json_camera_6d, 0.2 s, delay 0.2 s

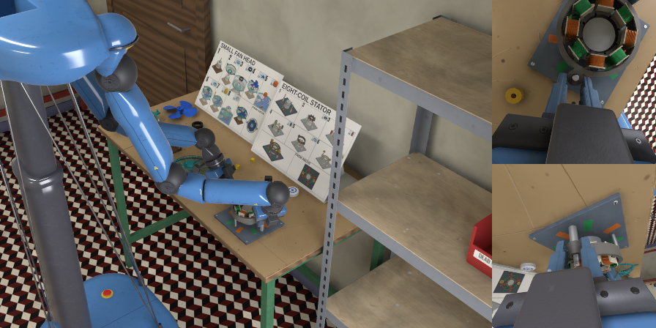R 57 185 2078, -16 43 89, -95 18 -25, 23. L -45 109 2185, 43 86 28, -53 49 -69, 23. Base. Camera 1403, 0 -82 -57
{"right": {"position": [0.057, 0.185, 2.078], "rotation": [0.267, 0.885, -0.382, -0.951, 0.177, -0.255], "gripper": 0.023}, "left": {"position": [-0.045, 0.109, 2.185], "rotation": [0.731, -0.146, -0.666, -0.533, 0.487, -0.692], "gripper": 0.023}, "base": [0.000, 0.000, 0.000]}

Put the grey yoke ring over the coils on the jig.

{"right": {"position": [0.056, 0.186, 2.078], "rotation": [0.260, 0.886, -0.384, -0.953, 0.172, -0.248], "gripper": 0.038}, "left": {"position": [-0.045, 0.109, 2.185], "rotation": [0.731, -0.145, -0.667, -0.535, 0.486, -0.691], "gripper": 0.038}, "base": [0.000, 0.000, 0.000]}
